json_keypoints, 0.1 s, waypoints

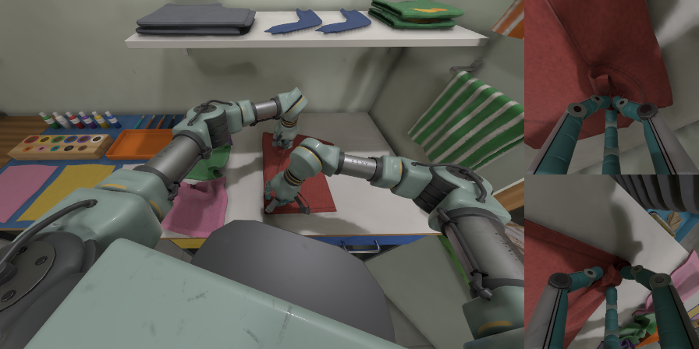R 384 80 781, -11 32 -94, -32 88 34, 30, tips 0 -23 146, 20 12 146, -20 12 146. L 680 113 783, 25 9 -96, -24 97 3, 1, tips 0 8 147, 8 -5 147, -7 -5 148. Base. Head 18 52. Camera 98 24 1313, 58 19 -79, 31 -95 0
{"right": {"points": [397.1, 41.9, 893.4, 391.9, 58.1, 772.0, 375.8, 102.6, 789.1], "thumb": [0.0, -23.1, 146.3], "index": [19.9, 11.7, 146.4], "middle": [-20.1, 11.7, 146.4]}, "left": {"points": [650.5, 102.2, 898.4, 677.7, 123.5, 782.9, 682.9, 102.7, 782.3], "thumb": [0.0, 8.1, 147.4], "index": [8.1, -4.5, 147.1], "middle": [-7.2, -5.0, 147.8]}, "base": [0.0, 0.0, 0.000], "head": [0.314, 0.908]}

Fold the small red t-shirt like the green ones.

{"right": {"points": [398.0, 40.8, 892.9, 391.5, 57.7, 771.6, 375.6, 102.2, 789.2], "thumb": [0.0, -23.4, 146.3], "index": [19.7, 11.7, 146.4], "middle": [-20.3, 11.6, 146.6]}, "left": {"points": [650.6, 92.9, 894.7, 675.1, 126.8, 779.8, 686.5, 81.3, 778.4], "thumb": [0.0, -15.1, 132.1], "index": [-20.5, 11.8, 124.8], "middle": [22.3, 12.8, 124.3]}, "base": [-0.1, 0.1, 0.000], "head": [0.311, 0.908]}
